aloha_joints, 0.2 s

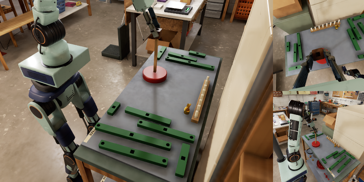R joints 6 13 60 114 -46 49 79, 430 295 286, 47 1 -88, 1 -100 -1, 39. Torso joints 438. Base. Camera 745 -622 707, -32 70 -64, 91 41 -1
[0.108, 0.233, 1.052, 1.990, -0.798, 0.861, 1.374, 0.28, 0.438, 0.000, 0.000, 0.000]

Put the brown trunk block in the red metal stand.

[0.044, 0.296, 0.995, 2.049, -0.922, 0.808, 1.503, 0.21, 0.438, 0.000, 0.000, 0.000]
